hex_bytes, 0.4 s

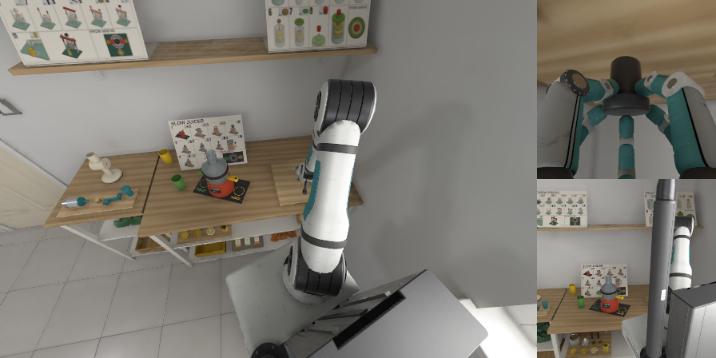R 200 771 654, 10 79 61, -48 -50 72, 38, tips 0 -28 146, 27 -8 146, 18 26 147, -13 18 143, -30 -10 147. Base. Camera 1647, 0 78 62, 100 0 0

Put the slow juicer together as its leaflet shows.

AF1B8052D7138FA68BDAC8008008008007FF80C80080080080080D80C800800800800800800
